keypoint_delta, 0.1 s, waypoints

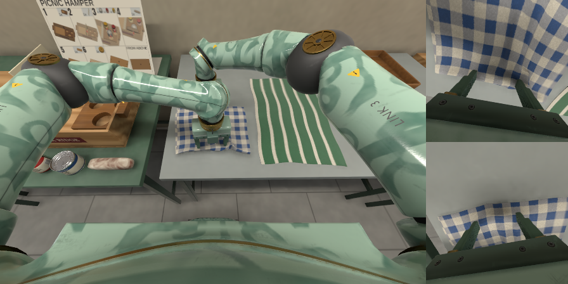R -23 445 421, 0 100 1, 100 0 10, 80. L -4 444 248, 0 100 -1, 99 0 10, 85. Base. Head 0 60. Camera 1272, 0 87 50, 100 0 0

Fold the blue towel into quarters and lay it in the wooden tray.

R511500498517501503485501499 L511500500479500498519500502 B500500499 E499499
